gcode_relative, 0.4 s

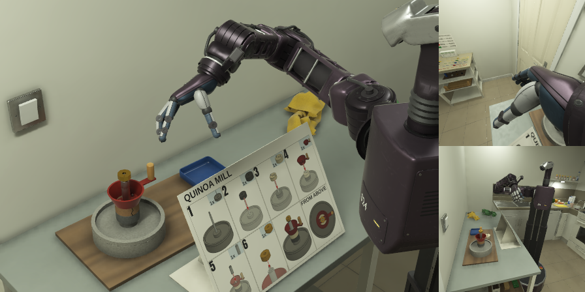R 421 -174 467, 6 65 -76, 100 -9 0, 81, tips 13 -10 103, 18 89 104, 3 88 105, -11 90 102, -24 88 86. Base. Camera 577 884 1175, -16 -81 -57, -98 19 1

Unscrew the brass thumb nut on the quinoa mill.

G91 G1 X0.0 Y0.0 Z0.0 A0.0 B0.0 C0.0 S60.7
M100 (index) -3.3 0.1 0.0
M100 (middle) 1.5 -43.3 -40.8
M100 (ring) 2.3 -51.1 -43.4
M100 (little) 6.0 -55.3 -31.0
